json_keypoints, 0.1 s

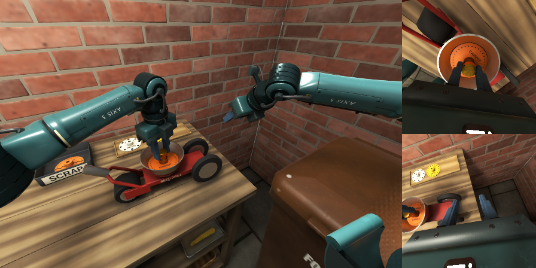R 516 -298 221, 68 7 -73, 11 -99 0, 48. L 517 -50 143, 2 1 -100, 58 -81 1, 30. Base. Camera 112 -31 478, 77 -29 -57, -35 -94 0
{"right": {"points": [434.9, -307.0, 308.7, 512.6, -264.4, 221.0, 519.8, -331.6, 220.8]}, "left": {"points": [513.9, -50.5, 263.1, 531.3, -70.4, 143.3, 501.9, -29.3, 142.9]}, "base": [0.0, 0.0, 0.000]}

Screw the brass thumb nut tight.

{"right": {"points": [435.0, -307.0, 308.7, 512.6, -264.5, 221.0, 519.8, -331.6, 220.8]}, "left": {"points": [514.1, -50.8, 263.1, 517.0, -59.6, 143.1, 514.3, -39.3, 143.3]}, "base": [0.0, 0.1, 0.000]}
